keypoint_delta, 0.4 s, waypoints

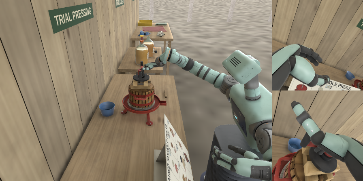R 58 474 1034, -26 96 -8, -75 -15 65, 27, tips 101 29 35, 17 67 105, 3 71 105. L 235 385 352, -24 31 92, 97 0 25, 34, tips 13 -15 105, 20 -62 105, 6 -63 105. Base. Camera 816, -1 48 87, 100 2 0

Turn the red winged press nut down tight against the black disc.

R437502541502501496495499502t500500500i502504500m501501501 L500500500500500501500499501t500500500i500500500m500500500 B500500500
